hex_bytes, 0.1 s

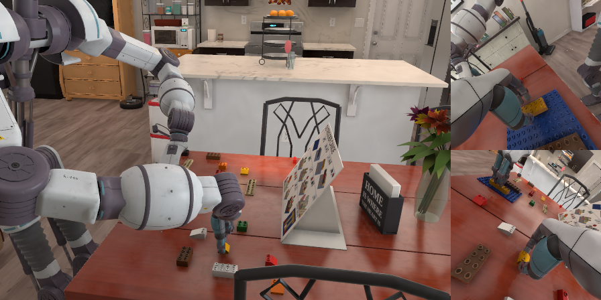R -1 650 924, 0 100 0, 15 0 99, 13, tips 21 35 153, 23 81 154, 9 56 79. L -195 625 1214, -1 100 -1, 11 1 99, 32, tips 21 -32 153, 34 -84 155, 8 -85 155. Base. Camera 1452, 0 36 93, 100 -1 0

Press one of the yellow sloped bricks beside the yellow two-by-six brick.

800800800800800800FFF80080080080080080080080080081E82A7DC7E67FF6B79B68007EF80080080C80080D80C800800800800
